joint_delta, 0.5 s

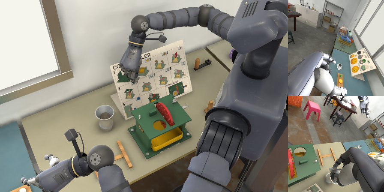R joints 68 43 -67 101 100 -72 -43, 483 -99 1123, -1 0 -100, -7 100 0, 4, tips 15 33 124, 16 61 125, 6 45 62, -11 43 56, -22 42 51. L joints 3 61 3 128 13 -79 129, 537 440 1220, 83 -15 -53, -18 -98 0, 51, tips 15 -2 125, 15 -93 125, 6 -44 74, -10 -40 66, -22 -39 60. Torso joints 860. Base. Camera 65 708 2071, 27 -59 -76, -90 -43 1

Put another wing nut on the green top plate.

R420415431459462531346496t501509497i501491497m500500501r500500500l500500500 L500500500500501500500501t501500500i500501500m500500500r500500500l500500500 B500500500
